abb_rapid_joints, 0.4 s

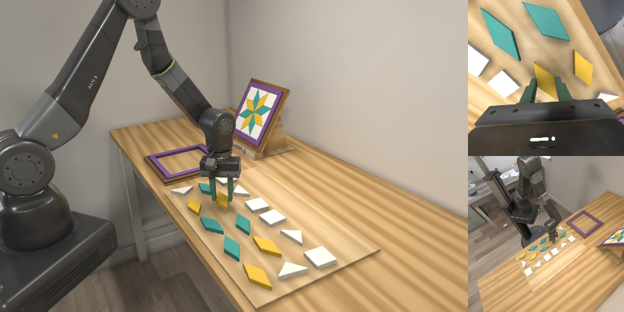R joints 28 50 94 0 35 -44, 441 -280 48, 0 0 -100, -27 96 0, 37. Torso joints 502. Base. Camera -387 -709 584, 83 39 -40, 41 -91 -4
MoveAbsJ [28.3,50.5,94.3,0.0,35.4,-44.0], vmax, fine, tool0;
g_MoveTo 37.3;
Set_torso [502.0];
Set_base [0.0,0.0,0.0];

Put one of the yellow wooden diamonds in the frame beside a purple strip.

MoveAbsJ [20.9,47.7,92.9,0.0,39.5,-34.8], vmax, fine, tool0;
g_MoveTo 0.0;
Set_base [-0.1,0.0,0.0];
